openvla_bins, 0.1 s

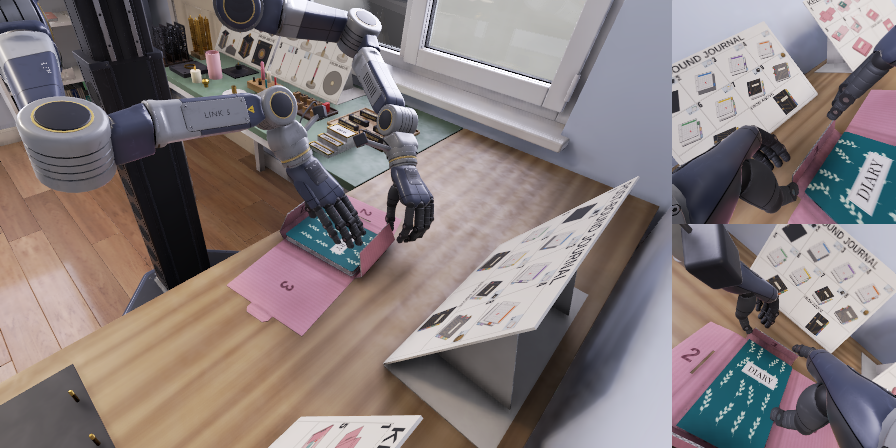R -27 -13 769, -8 67 74, 80 49 -36, 96, tips 13 24 124, 25 135 106, 5 142 112, -16 136 106, -36 119 90. L 130 16 807, -19 88 43, -44 -46 77, 30, tips 15 -25 124, 21 -70 125, 4 -70 125, -12 -71 122, -28 -73 109. Base. Camera 1324, 5 -76 -64

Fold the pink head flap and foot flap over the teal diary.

126 126 128 124 129 124 219 129 118 129 126 99 142 127 94 139 131 94 140 132 114 138 127 125 125 135 130 127 80 128 128 128 128 128 128 128 128 128 128 128 128 128 128 128 128 128 128
